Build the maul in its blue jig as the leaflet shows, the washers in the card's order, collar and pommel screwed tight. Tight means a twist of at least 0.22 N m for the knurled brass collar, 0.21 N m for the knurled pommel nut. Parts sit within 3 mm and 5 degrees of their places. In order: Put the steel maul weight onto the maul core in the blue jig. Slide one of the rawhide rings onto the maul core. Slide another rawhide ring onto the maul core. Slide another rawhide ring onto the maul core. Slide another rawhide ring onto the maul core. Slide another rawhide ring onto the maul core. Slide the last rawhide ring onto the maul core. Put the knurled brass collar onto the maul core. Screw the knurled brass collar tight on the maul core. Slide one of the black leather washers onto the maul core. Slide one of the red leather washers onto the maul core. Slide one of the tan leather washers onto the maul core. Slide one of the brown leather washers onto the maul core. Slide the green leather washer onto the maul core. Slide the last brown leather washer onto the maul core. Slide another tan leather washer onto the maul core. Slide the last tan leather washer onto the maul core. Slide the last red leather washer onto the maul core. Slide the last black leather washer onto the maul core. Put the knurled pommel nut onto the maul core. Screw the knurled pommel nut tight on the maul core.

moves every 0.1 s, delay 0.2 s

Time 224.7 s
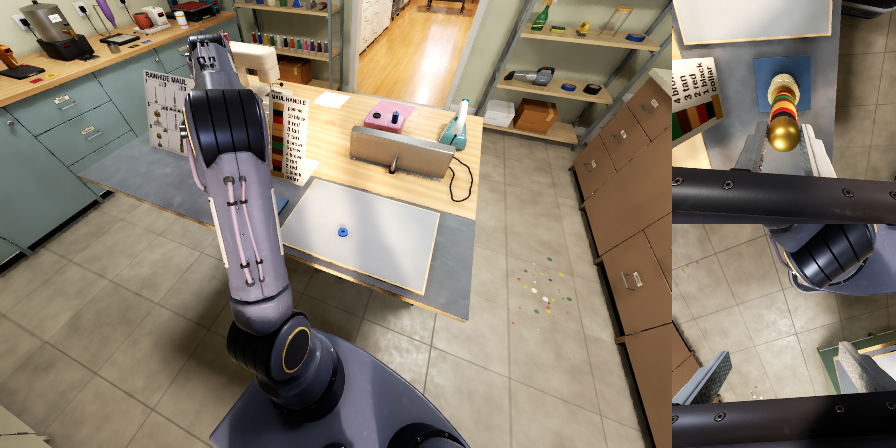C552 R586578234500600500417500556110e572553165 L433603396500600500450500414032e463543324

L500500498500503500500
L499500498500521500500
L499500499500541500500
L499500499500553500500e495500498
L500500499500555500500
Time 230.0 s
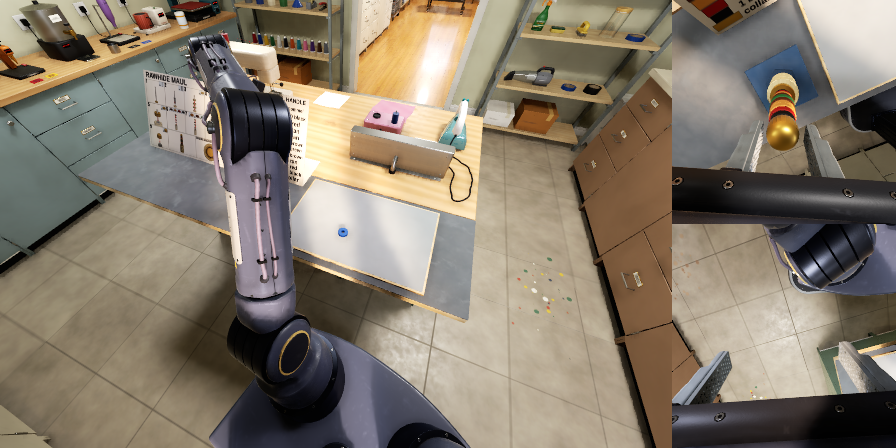C552 R586578234500600500417500556110e572553165 L433604396500600499560499420041e470545327

hold
hold
hold
hold
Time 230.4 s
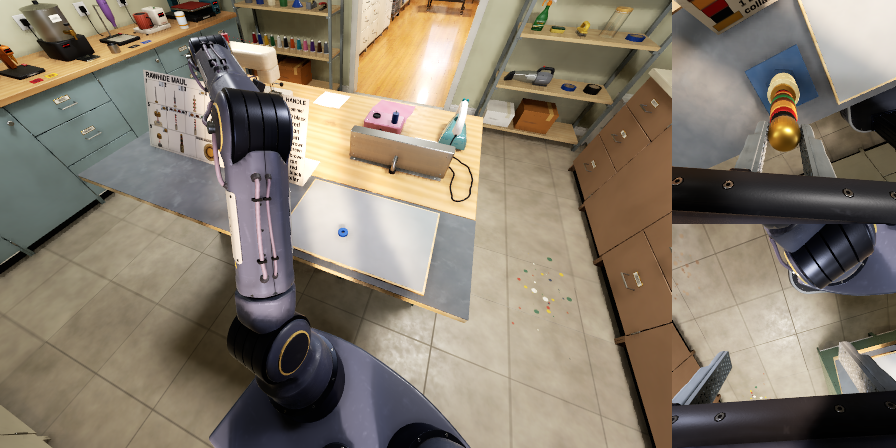C552 R586578234500600500417500556110e572553165 L433604396500600499560499420031e470545327

hold
L500499499501521500500
L500499499501542500500
L499499499500552500500
L500499499500554500500
L500499498500554500500
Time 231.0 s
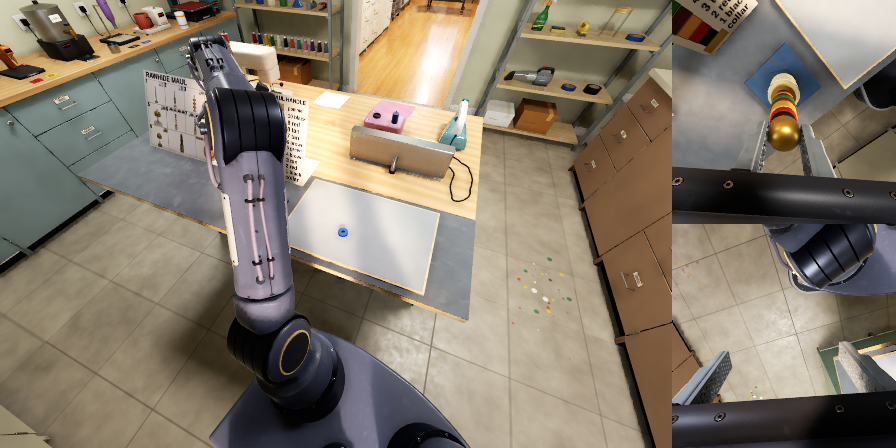C552 R586578234500600500417500556110e572553165 L433604396500600500527500404031e468544326

L500499498500554500500e493499497
L500499498500553500500
L500499499499552500500
L500499499499552500500
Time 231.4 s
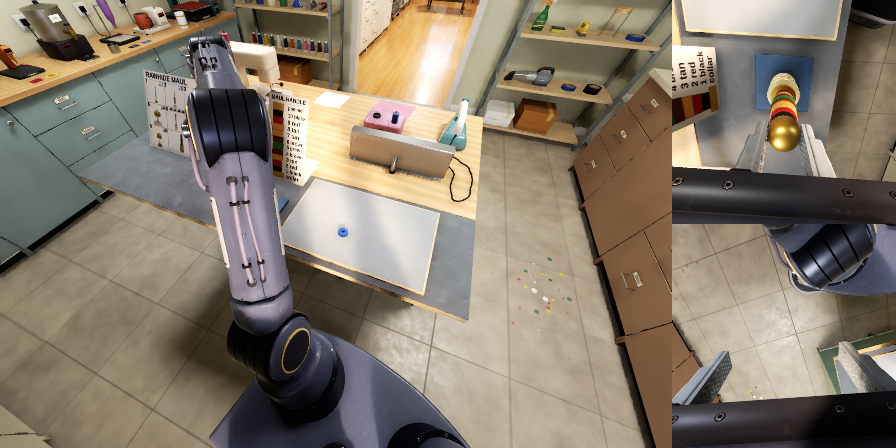C552 R586578234500600500417500556110e572552165 L433603396499600500451500413031e464543324

L500499498499554500500
L500499498500553500500
L500499498500553500500
L500499499500554500500
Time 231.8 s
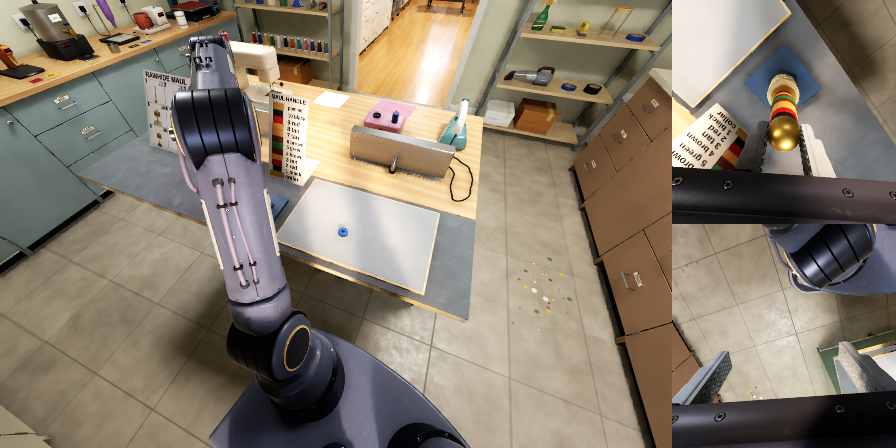C552 R586578234500600500417500556110e572553165 L433603396499600500405500469031e461543322

L499499499500553500500
L499499499500553500500
L500499498500553500500
L500499498500554500500
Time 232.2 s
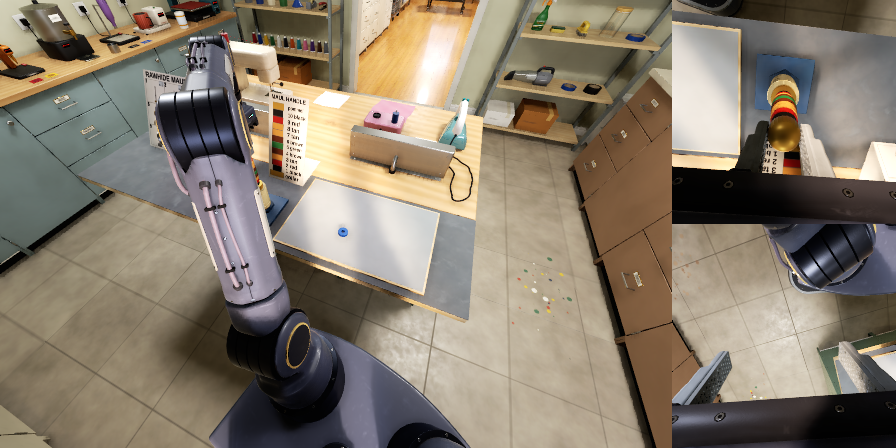C552 R586578234500600500417500556110e572553165 L433604396500600501410499543031e457543321

L500499498500553500500
L500499499499553500500
L500499499499554500500
L500499499500554500500
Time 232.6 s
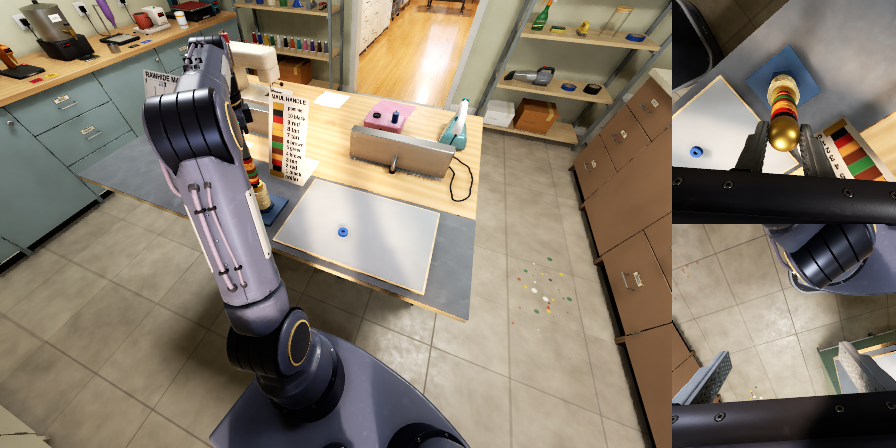C552 R586578234500600500417500556110e572553165 L433604396500600501465499594031e455542320

L500499498500554499500
L500499498500554500500e498500500
L500499498500550500514
L500499499500533500511
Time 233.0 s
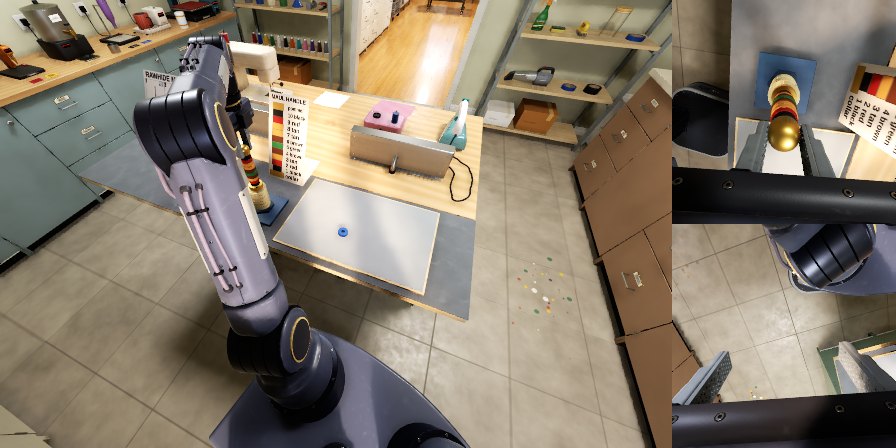C552 R586578234500600500417500556110e572553165 L433604396501600500539499592031e452543320

L499499499500513500500
hold
L500500499500497500500
L500500499500478500500
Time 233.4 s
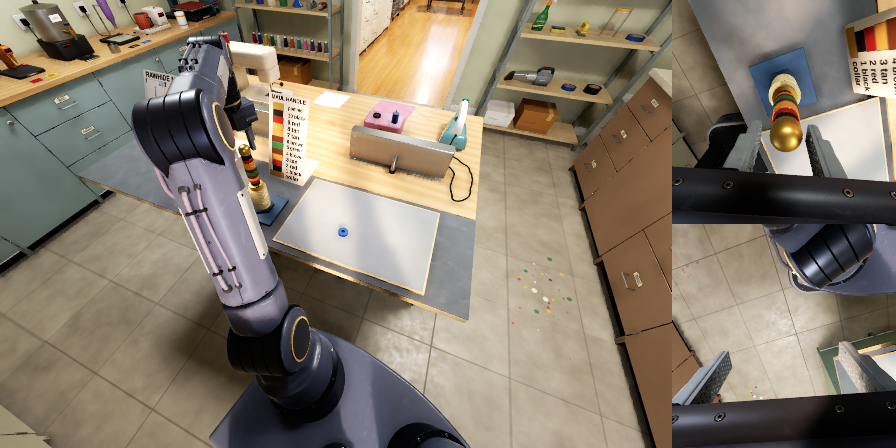C552 R586578234500600500417500556110e572553165 L433604396501600500571499570045e452543320

L500499499500458500500
L501499499500448500500
L500499499500445500500
L500500500500446500500
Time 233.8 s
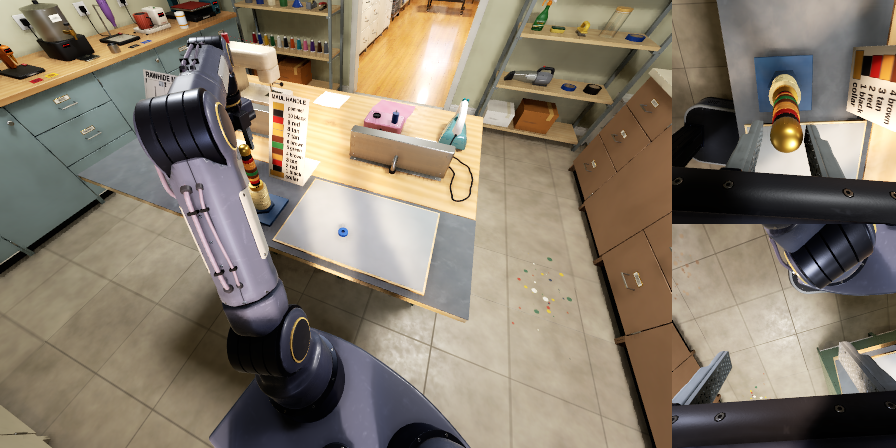C552 R586578234500600500417500556110e572553165 L433604396500600501530499595042e453543320

L500499500500446500500
L501499499500446500500
L500499499500446500500
L500499499500446500500
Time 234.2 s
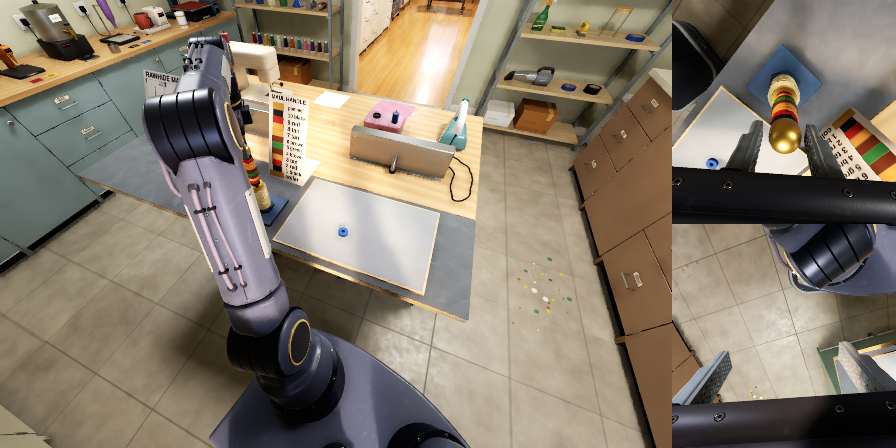C552 R586578234500600500417500556110e572553165 L433604396500600501464499593042e454543320

L499499499500445500500
L500499499500445500500e510500504
L500500499500446500500
L500500499500446500500
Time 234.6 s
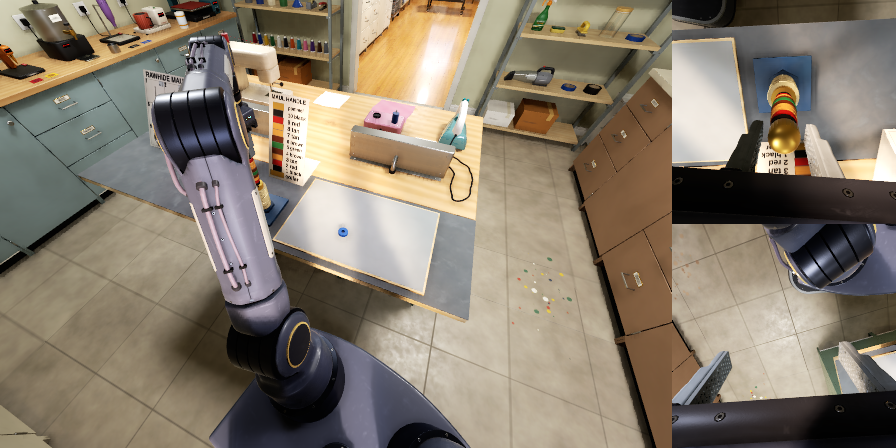C552 R586578234500600500417500556110e572553165 L433604396499600501409499540042e457542321

L499499499500446500500
L500499499500445500500
L500499499500446500500
L500500499500445500500
